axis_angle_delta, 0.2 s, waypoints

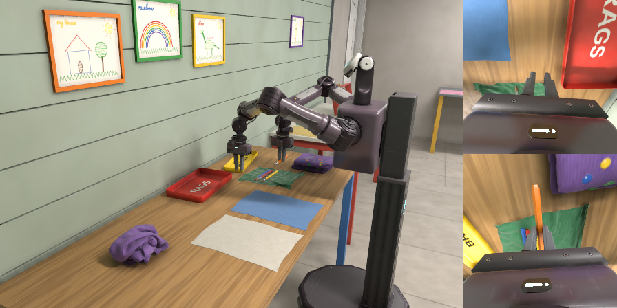R 458 -113 852, 0 0 -100, -100 1 0, 12. L 549 180 877, -1 0 -100, 100 0 -1, 18. Base. Camera -280 1641 1486, 49 -82 -31, -86 -51 0

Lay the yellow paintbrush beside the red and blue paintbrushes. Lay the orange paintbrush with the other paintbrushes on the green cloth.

right position: -0.3 3.0 -0.4; rotation: -0.07 0.03 1.00 0.8; gripper: 0.9
left position: 0.0 0.1 0.0
base: 0.0 0.0 0.0
